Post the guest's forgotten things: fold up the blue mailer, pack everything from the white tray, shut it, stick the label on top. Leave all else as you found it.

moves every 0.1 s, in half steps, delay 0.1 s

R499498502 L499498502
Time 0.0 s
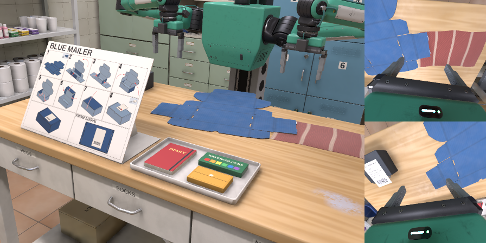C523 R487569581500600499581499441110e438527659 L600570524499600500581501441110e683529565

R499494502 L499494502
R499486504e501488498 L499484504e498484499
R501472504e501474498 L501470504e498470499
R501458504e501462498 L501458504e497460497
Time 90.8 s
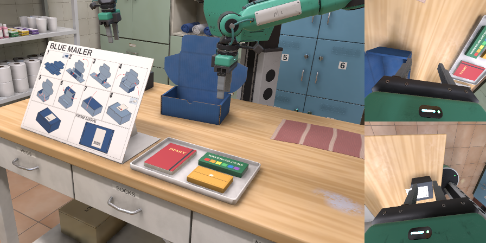C523 R423567641512599507537489592040e434497727 L535583507500600500463500407070e625502512

L548498497500492500500 B502502479
L548496499498492499500 B502503480
L548496498498492499500 B502502480
L543498498500494500500 B502502481
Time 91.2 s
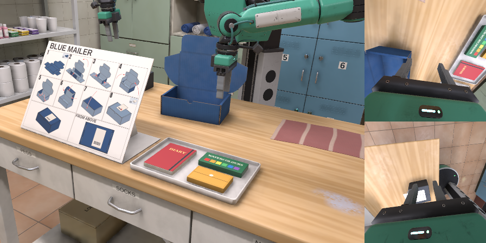C523 R421568650512599507543489590040e437497735 L535583507500600500464500407070e627511512

L540498498500494500500 B502502482
L539498499500494500500 B502502484
L537498498500494500500e530536519 B502501484
L536498499500494500500e532538520 B502502484
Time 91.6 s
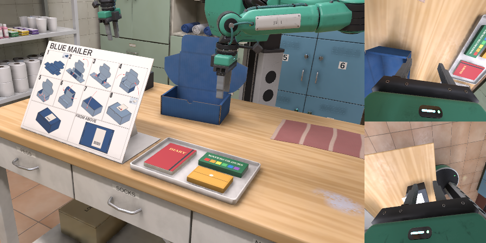C523 R420568657512599506547489587040e440497741 L535584507499600500463500407070e628519512

L533498499498494499500e526534518 B501502485
L533498499499494497500 B501501487
L531496499500494500500 B501501488
L527496501500496500500 B501501489
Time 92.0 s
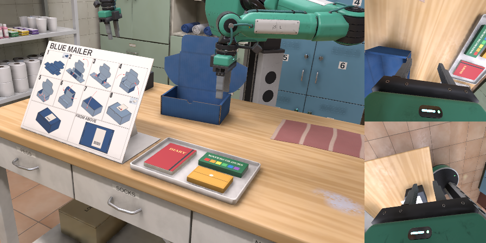C523 R419567663513599506551489585040e444497746 L534584507500600500463500407070e628528514

L523498499500496500500 B501501490
L522498498500496500500 B501501491
L521498500 B501501492
L518498500498498499500 B501501493
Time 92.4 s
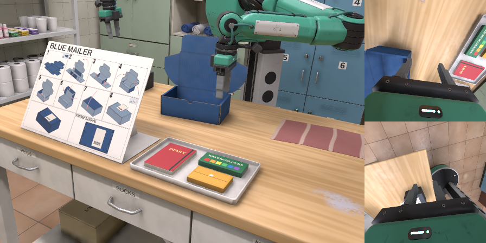C523 R419568667513599505554489584040e446497750 L534584507500600500464500407070e628532515

L515498501 B501501494
L511498501500498500500 B500501495
L508498502e503510504 B500500496
L507496504500498500500
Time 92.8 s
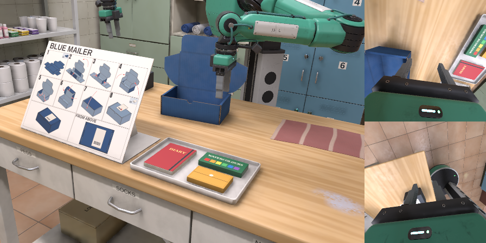C523 R419568670513599505555489583040e447497751 L534584507500600500463500407070e627534516

hold
L502498501
hold
hold
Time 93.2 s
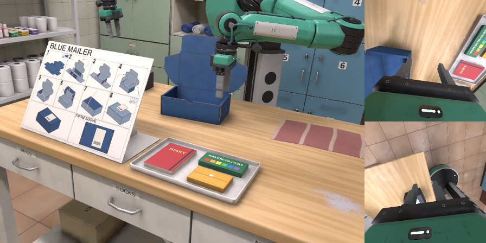C523 R419568670513599505556489582040e447497752 L534584507500600500463500407070e627535516

hold
L489502486500486500534e483476485
L475508465500470500500e471452472
L459514444500454500500e451428460
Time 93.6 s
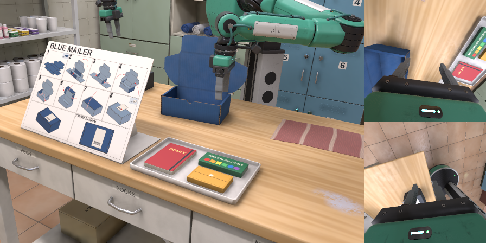C523 R419567670513599505556489582040e447497752 L533584505500600500470500405091e626533515

L449518428499440502500e435420456
L443520422497434501500e421424456
L443520422498434499500e415440464
L443518422499434502500e412456470
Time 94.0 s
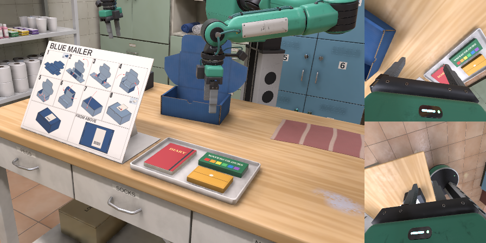C523 R419568670513599505556489582040e447497752 L521589490501600500513500401104e614518507

Re498502499 L442518420499432502500e410470475
L442520420497432501500
L442522420498434499500
L443518421497436501500
